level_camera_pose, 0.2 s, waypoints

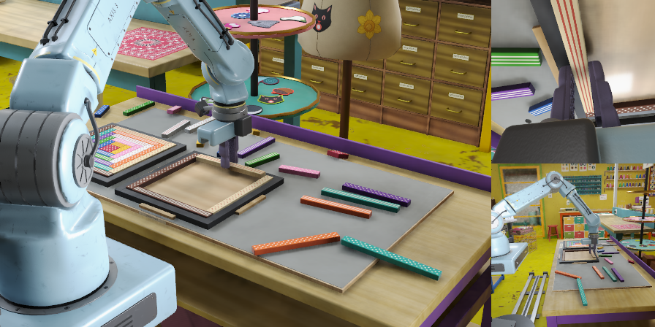R -32 597 1351, 2 100 -2, -61 0 -79, 15. Base. Camera 1352, 0 41 91, 100 1 0
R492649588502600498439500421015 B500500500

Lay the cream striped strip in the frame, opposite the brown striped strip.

R492650588500600500439500421000
